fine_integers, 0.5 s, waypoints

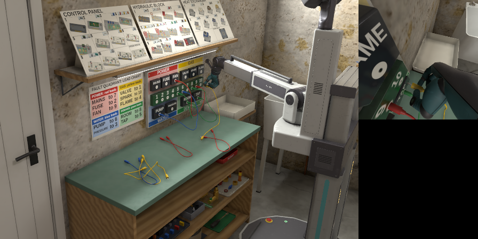R 804 -348 220, 49 40 -77, -8 -86 -50, 0, tips 19 35 105, 19 58 104, 6 33 78, -8 30 70, -17 31 62. Base. Camera -425 2015 1027, 48 -79 -37, -85 -53 2
80404,-34831,21999,-25588,2830,-6456,0,1881,3467,10497,1918,5792,10396,649,3326,7759,-790,2950,6957,-1733,3051,6241,0,0,0

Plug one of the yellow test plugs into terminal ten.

81694,-34856,21847,-25706,2646,-5805,38,1824,3625,10350,1993,5379,10182,619,3335,7826,-805,2944,6838,-1654,3067,6378,-3,-20,0
